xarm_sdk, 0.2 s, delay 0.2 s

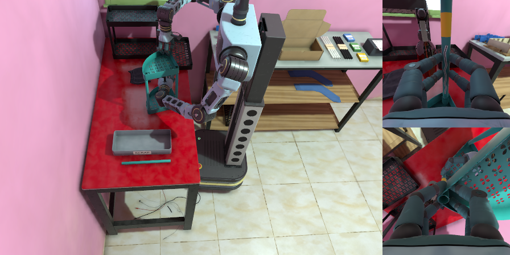R 381 -151 274, -3 8 -100, 38 92 6, 1, tips 20 -6 130, 19 11 130, -19 12 130, -19 -9 130. L 378 -145 131, -5 -100 -3, -100 5 1, 8, tips 19 11 130, 19 -13 131, -19 -13 130, -19 11 130. Base. Camera 269 1124 1266, -3 -61 -79, -100 -3 6
right.set_servo_cartesian([381.2, -151.2, 274.4, 176.7, -3.4, 157.9])
right.set_gripper_position(5)
right.move_thumb(19.6, -6.1, 129.6)
right.move_index(18.6, 10.8, 130.4)
right.move_middle(-18.6, 11.8, 130.1)
right.move_ring(-18.6, -8.8, 130.3)
left.set_servo_cartesian([377.6, -145.0, 131.3, 153.9, -88.1, -66.8])
left.set_gripper_position(58)
left.move_thumb(19.0, 11.0, 130.1)
left.move_index(18.6, -12.8, 130.7)
left.move_middle(-18.6, -12.8, 130.2)
left.move_ring(-18.6, 11.0, 130.2)
base.move(0.0, 0.0, 0.0)

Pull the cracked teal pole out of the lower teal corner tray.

right.set_servo_cartesian([380.9, -151.6, 277.7, 176.8, -3.5, 157.8])
right.set_gripper_position(0)
right.move_thumb(18.1, 12.1, 118.3)
right.move_index(18.6, -21.5, 108.8)
right.move_middle(-18.6, -18.9, 111.4)
right.move_ring(-18.6, 21.2, 109.3)
left.set_servo_cartesian([377.8, -144.5, 125.5, 153.1, -88.1, -65.9])
left.set_gripper_position(0)
left.move_thumb(18.0, -18.8, 111.3)
left.move_index(18.6, 30.8, 96.0)
left.move_middle(-18.6, 28.7, 98.4)
left.move_ring(-18.6, -30.1, 97.5)
base.move(-0.1, 0.1, 0.0)
